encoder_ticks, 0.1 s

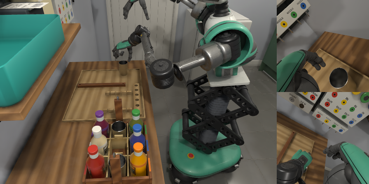R joints 126 25 -76 100 -99 100 -107, 484 -4 371, 0 0 -100, 100 0 0, 96, tips 15 -12 123, 21 106 124, 4 106 125, -13 107 122, -28 104 102. L joints 82 31 -72 108 39 -77 61, 567 1 135, 13 -8 -99, -97 21 -14, 64, tips 15 -8 124, 23 -86 125, 6 -87 125, -10 -40 66, -21 -39 60. Torso joints 191. Base. Camera 299 1026 641, 14 -80 -58, -99 -17 0
3482,2332,1181,3182,919,3190,825,96,15,-12,123,21,106,124,4,106,125,-13,107,122,-28,104,102,2982,2405,1233,3271,2493,1173,2742,64,15,-8,124,23,-86,125,6,-87,125,-10,-40,66,-21,-39,60,191,0,0,2048

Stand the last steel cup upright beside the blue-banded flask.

3482,2332,1181,3182,919,3189,826,96,15,-12,123,21,106,124,4,106,125,-13,107,122,-28,104,102,2978,2361,1222,3237,2467,1174,2756,64,15,-7,124,24,-87,125,6,-87,125,-10,-40,66,-21,-39,59,192,0,0,2048
